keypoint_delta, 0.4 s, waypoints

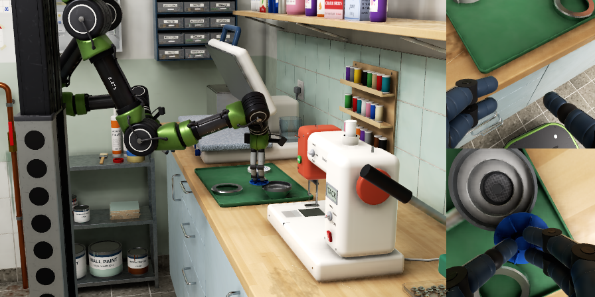R 108 543 1893, 0 100 0, -23 0 -97, 6, tips 0 -12 146, 12 11 147, -12 11 147. L -195 523 2180, 65 71 -28, -40 0 -92, 44, tips 0 31 146, 12 -30 147, -12 -30 147. Base. Camera 621, 0 23 97, 100 1 0

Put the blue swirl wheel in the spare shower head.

R559504516497500495499500505t500511495i500491496m500492497 L500500500499499496501500505t500500500i500500500m500500500 B500500500
